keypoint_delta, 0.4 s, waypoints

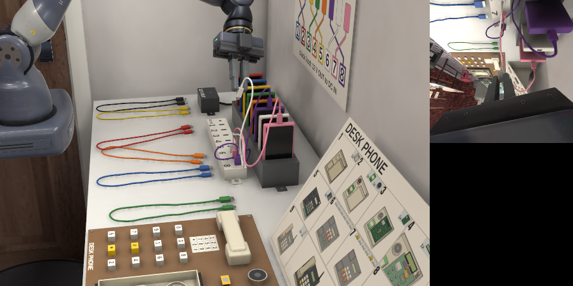R 51 504 1313, 1 74 -67, 92 25 29, 11. Base. Camera 1535, 0 44 90, 100 1 0

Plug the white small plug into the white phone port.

R560509528535501501517485489 B500500500
